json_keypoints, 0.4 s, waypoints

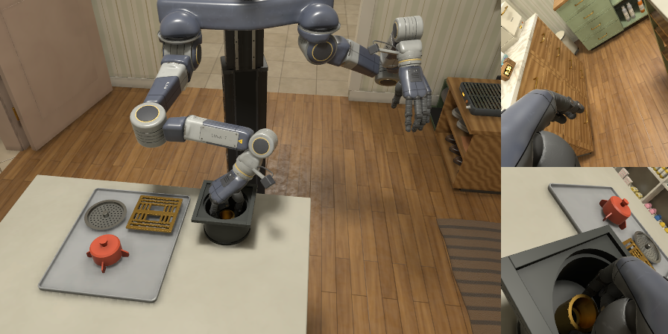R 504 -123 45, 2 1 -100, 22 -98 0, 22, tips 12 21 124, 15 72 125, 6 45 63, -10 43 56, -22 42 51. L 354 399 225, 0 0 -100, -100 0 0, 96, tips 15 12 123, 21 -106 124, 4 -106 125, -13 -107 122, -28 -104 102. Base. Camera 1313 -158 904, -76 10 -65, 13 99 -1
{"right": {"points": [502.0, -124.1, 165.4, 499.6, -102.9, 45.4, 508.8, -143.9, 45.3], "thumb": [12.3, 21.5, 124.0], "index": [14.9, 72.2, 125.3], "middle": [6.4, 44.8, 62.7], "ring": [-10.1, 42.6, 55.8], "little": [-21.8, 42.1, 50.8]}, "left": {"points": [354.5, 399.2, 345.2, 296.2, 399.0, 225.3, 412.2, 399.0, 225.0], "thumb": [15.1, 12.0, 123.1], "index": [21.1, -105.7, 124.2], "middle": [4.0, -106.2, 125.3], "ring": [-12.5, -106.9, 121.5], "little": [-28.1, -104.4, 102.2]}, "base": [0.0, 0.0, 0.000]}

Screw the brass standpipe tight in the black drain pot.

{"right": {"points": [501.1, -123.0, 164.9, 504.5, -109.4, 45.0, 501.0, -135.9, 44.9], "thumb": [18.5, 38.6, 119.9], "index": [17.1, 52.3, 120.1], "middle": [6.4, 44.6, 63.3], "ring": [-10.3, 42.8, 55.5], "little": [-21.0, 41.0, 52.3]}, "left": {"points": [354.5, 399.6, 345.3, 296.3, 399.4, 225.4, 412.3, 399.3, 225.2]}, "base": [0.2, 0.5, 0.000]}
